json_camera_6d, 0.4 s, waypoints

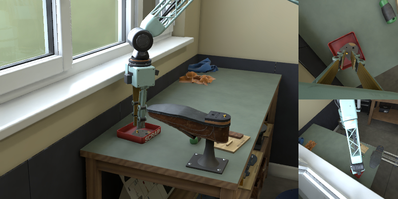R -42 91 1621, -2 95 31, 42 29 -86, 24. Base. Camera 1429, 2 -95 -31
{"arm": {"position": [-0.042, 0.091, 1.621], "rotation": [0.906, -0.111, 0.408, 0.423, 0.286, -0.860], "gripper": 0.024}, "base": [0.000, 0.000, 0.000]}

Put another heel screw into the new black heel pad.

{"arm": {"position": [-0.049, 0.114, 1.632], "rotation": [0.906, -0.110, 0.409, 0.423, 0.285, -0.860], "gripper": 0.024}, "base": [0.000, 0.000, 0.000]}
